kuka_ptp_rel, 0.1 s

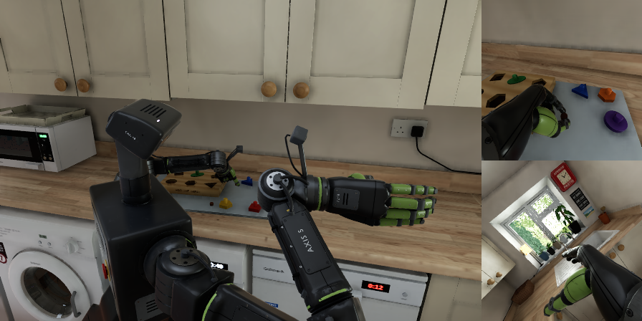R joints 82 70 -31 141 29 -115 134, 403 -377 420, 99 1 -14, 3 -99 14, 96, tips 15 -12 123, 21 106 124, 4 106 125, -13 107 122, -28 104 102. L joints 62 69 -59 108 35 -88 125, 542 442 75, 53 -8 -84, -16 -99 -1, 4, tips 15 -33 125, 16 -60 126, 6 -44 70, -10 -41 62, -21 -39 57. Torso joints 404. Base. Camera -110 -678 665, 48 80 -35, 86 -52 0

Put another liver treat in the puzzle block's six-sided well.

R: PTP_REL {A1 -0.03, A2 -0.02, A3 -0.05, A4 -0.05, A5 -0.06, A6 0.05, A7 0.00}
L: PTP_REL {A1 -0.90, A2 3.76, A3 0.86, A4 1.85, A5 1.43, A6 0.18, A7 0.94}
L: GRIP(0.0)
L: SET_thumb({thumb_x 0.4, thumb_y -1.5, thumb_z -1.1})
L: SET_index({index_x 0.4, index_y 1.7, index_z -0.8})
L: SET_middle({middle_x 0.0, middle_y -0.1, middle_z -1.0})
L: SET_ring({ring_x 0.1, ring_y 0.1, ring_z -1.2})
